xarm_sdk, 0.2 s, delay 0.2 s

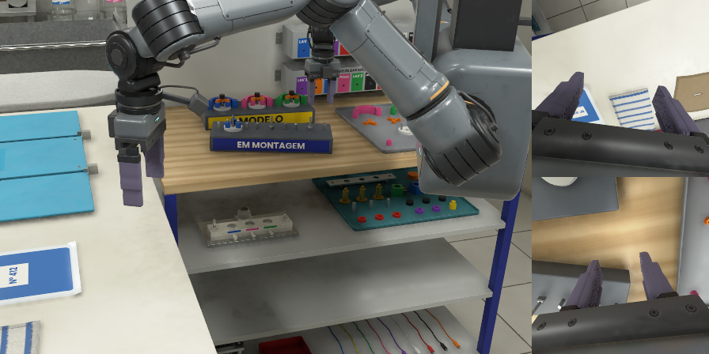R 347 -666 104, 0 0 -100, -90 -44 0, 52. L 529 414 306, 0 0 -100, 0 100 0, 94. Base. Camera 190 1344 770, 14 -90 -42, -99 -17 2
right.set_servo_cartesian([346.8, -666.3, 104.1, -179.9, 0.2, -63.7])
right.set_gripper_position(466)
left.set_servo_cartesian([528.8, 414.4, 305.6, -180.0, 0.0, 179.9])
left.set_gripper_position(850)
base.move(0.0, 0.0, 0.0)

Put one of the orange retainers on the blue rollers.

right.set_servo_cartesian([262.1, -716.8, 79.5, -180.0, 0.0, -57.2])
left.set_servo_cartesian([528.8, 414.4, 305.6, -180.0, 0.0, 180.0])
base.move(0.1, 0.0, 0.0)
